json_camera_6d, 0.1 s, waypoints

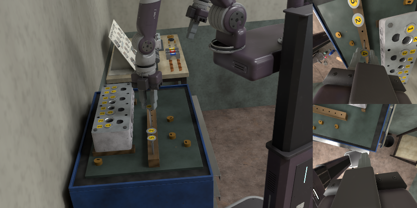R 147 -296 1470, -28 91 30, -45 -40 80, 0. L -25 3 1182, 7 88 47, -94 -11 34, 27. Base. Camera 736, -8 -87 -48
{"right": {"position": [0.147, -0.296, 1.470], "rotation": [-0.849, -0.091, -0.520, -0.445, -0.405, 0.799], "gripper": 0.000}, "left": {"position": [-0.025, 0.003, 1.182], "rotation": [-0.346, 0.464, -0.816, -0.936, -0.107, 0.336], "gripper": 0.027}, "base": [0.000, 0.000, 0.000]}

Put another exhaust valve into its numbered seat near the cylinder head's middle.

{"right": {"position": [0.147, -0.296, 1.470], "rotation": [-0.849, -0.092, -0.520, -0.445, -0.404, 0.799], "gripper": 0.000}, "left": {"position": [-0.081, -0.061, 1.182], "rotation": [-0.345, 0.471, -0.812, -0.936, -0.106, 0.336], "gripper": 0.000}, "base": [0.000, 0.000, 0.000]}
